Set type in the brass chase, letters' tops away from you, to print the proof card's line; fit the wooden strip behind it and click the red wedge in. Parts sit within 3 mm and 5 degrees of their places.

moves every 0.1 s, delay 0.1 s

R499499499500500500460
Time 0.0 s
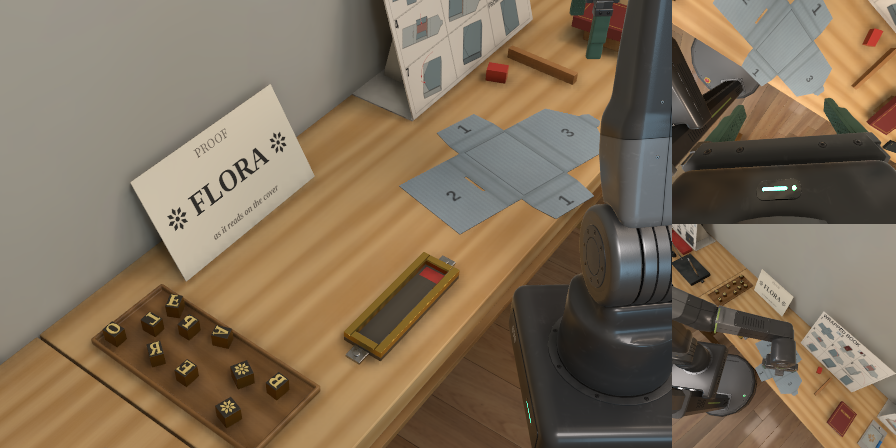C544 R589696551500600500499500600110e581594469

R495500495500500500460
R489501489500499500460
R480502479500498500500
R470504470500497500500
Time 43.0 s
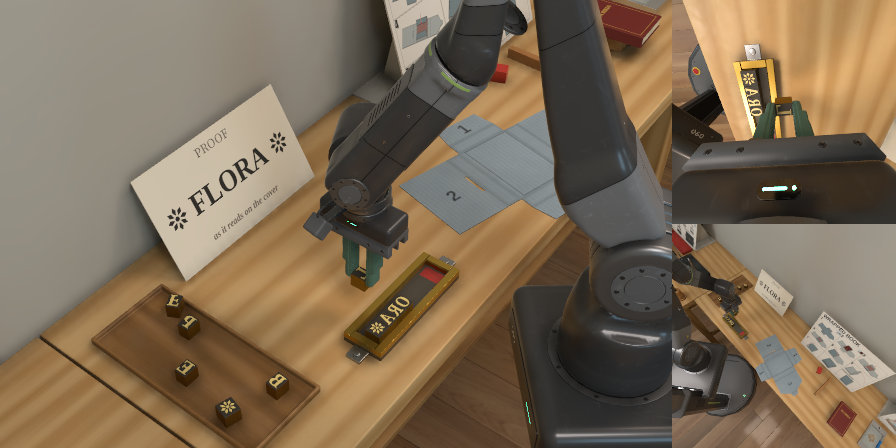C544 R511742472500600500421500561023e542599448

R536509504500501500500
R523509502
R511506501
hold
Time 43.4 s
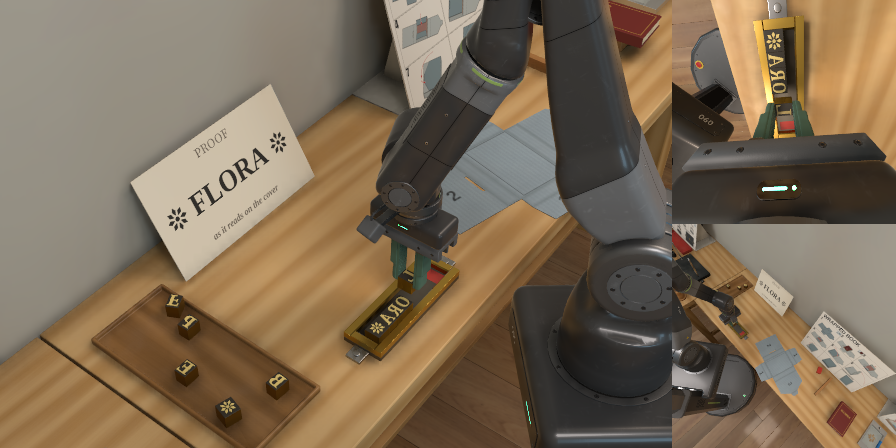C544 R522745473500600500421500561023e543599450

hold
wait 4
R499500500
hold
hold
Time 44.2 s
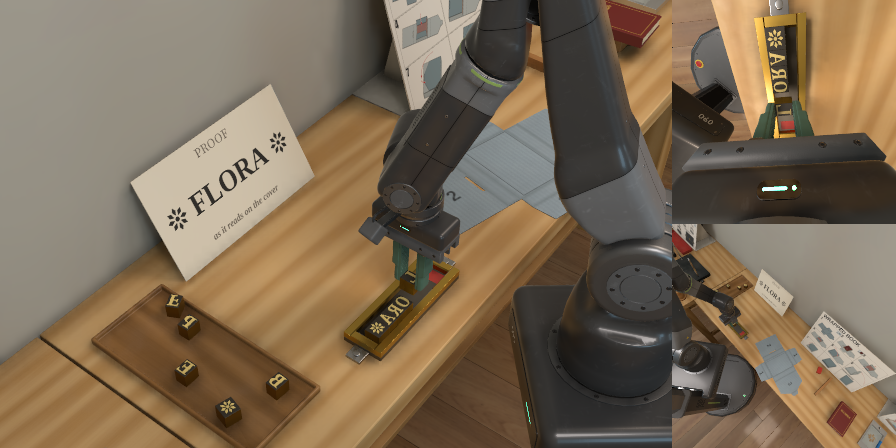C544 R522746473500600500421500561023e542599451

R501499499
R501500499
R501507499
R501515499
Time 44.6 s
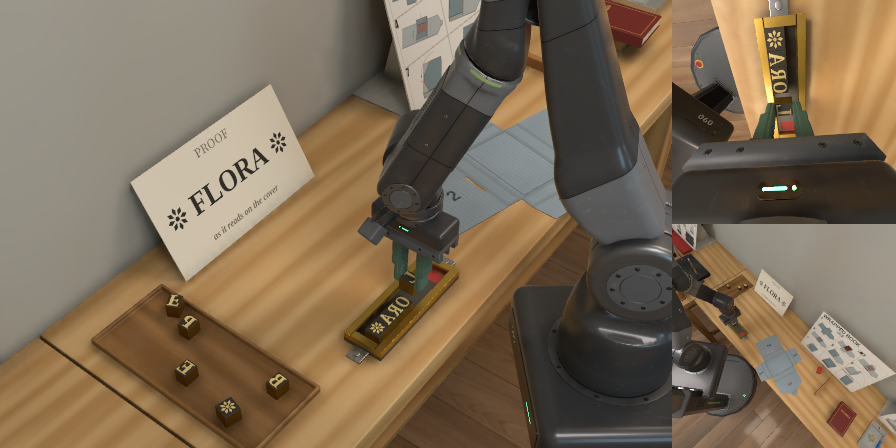C544 R522746473500600500421500561023e542600451

R501516499
R501512498
R501506496
R501502496
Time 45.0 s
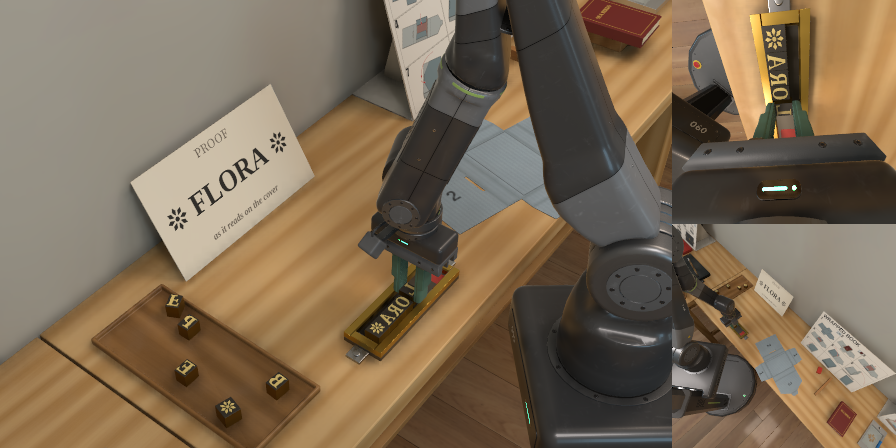C544 R522752473500600500421500561023e534604453

R501501497
hold
hold
R501500498500500500511
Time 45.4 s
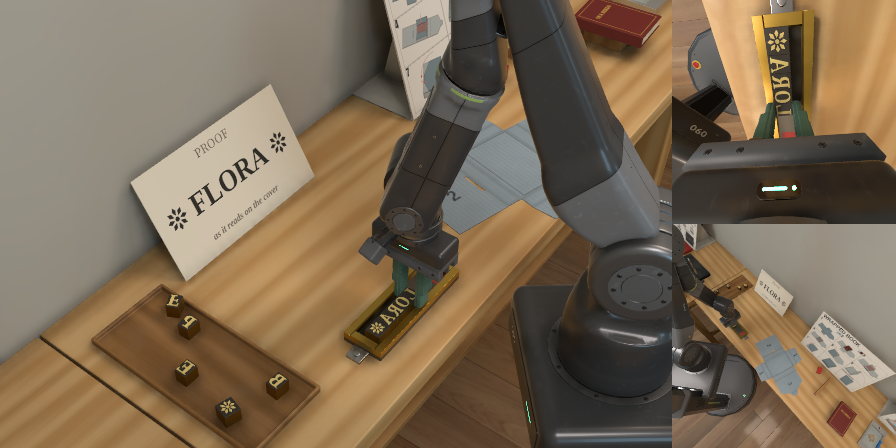C544 R522753472500600500421500561023e533604452

hold
hold
hold
R500498499
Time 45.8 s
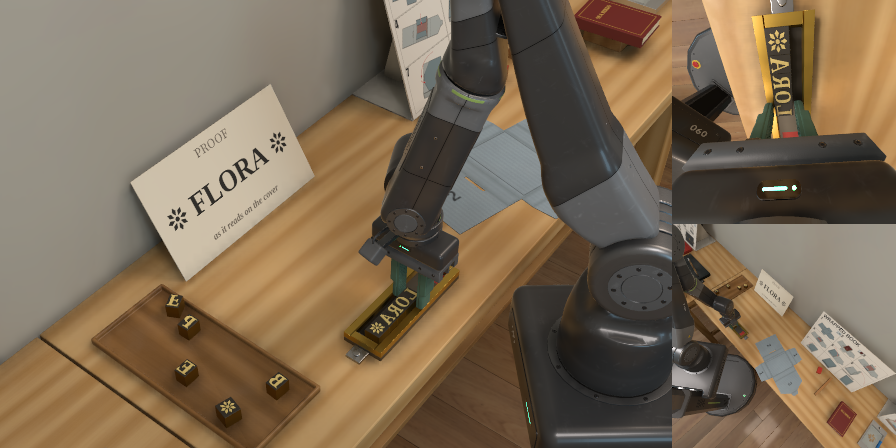C544 R523753472500600500421500561034e533604452

R499490499500501500500
R496482498500503500500
R481478494500510500500
R462479491500518500500
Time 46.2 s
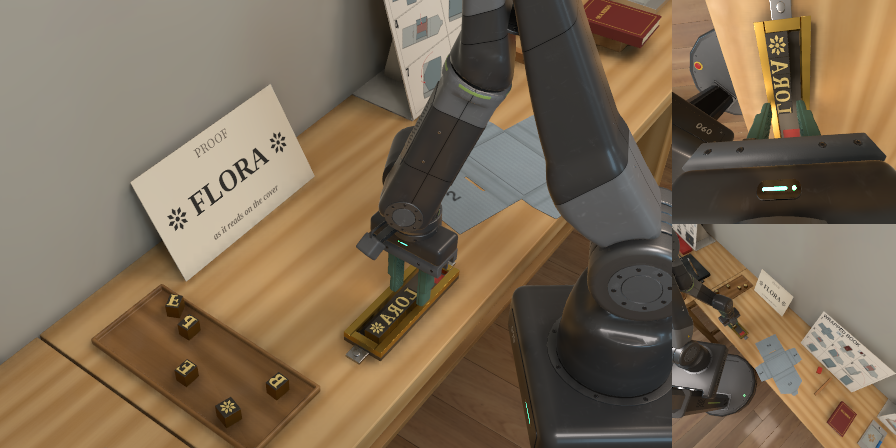C544 R522749471500600500422500563034e538602450

R446484491500524500500
R438490492499527500500
R435494495499527500500
R435497497500526500500
